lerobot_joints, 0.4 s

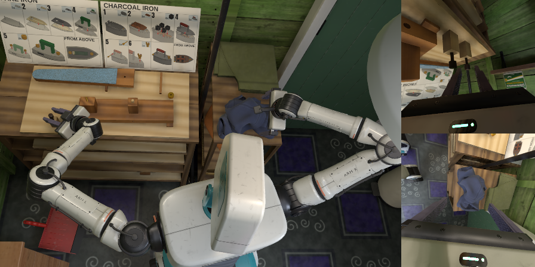R joints -4 129 18 133 -71 62 -21, 387 -301 273, 34 -6 -94, 90 -29 34, 128. L joints 93 49 -123 88 -153 71 -65, 640 477 113, 61 62 -50, -71 70 0, 40. Torso joints 370. Base. Camera -101 211 1425, 37 -20 -91, -26 -96 11
{"right_j1.pos": -3.9, "right_j2.pos": 129.1, "right_j3.pos": 18.1, "right_j4.pos": 132.7, "right_j5.pos": -70.9, "right_j6.pos": 62.1, "right_j7.pos": -20.9, "right_grip.pos": 100, "left_j1.pos": 92.7, "left_j2.pos": 48.5, "left_j3.pos": -122.8, "left_j4.pos": 88.3, "left_j5.pos": -153.0, "left_j6.pos": 70.6, "left_j7.pos": -65.2, "left_grip.pos": 31, "t1.pos": 369.9, "forward.pos": 0.0, "left.pos": 0.0, "turn_left.pos": 0.0}

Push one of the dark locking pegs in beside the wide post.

{"right_j1.pos": -3.9, "right_j2.pos": 129.1, "right_j3.pos": 18.1, "right_j4.pos": 132.7, "right_j5.pos": -70.8, "right_j6.pos": 62.1, "right_j7.pos": -20.9, "right_grip.pos": 100, "left_j1.pos": 92.3, "left_j2.pos": 48.2, "left_j3.pos": -122.8, "left_j4.pos": 87.4, "left_j5.pos": -153.1, "left_j6.pos": 69.9, "left_j7.pos": -65.1, "left_grip.pos": 0, "t1.pos": 369.9, "forward.pos": 0.1, "left.pos": 0.0, "turn_left.pos": 0.0}
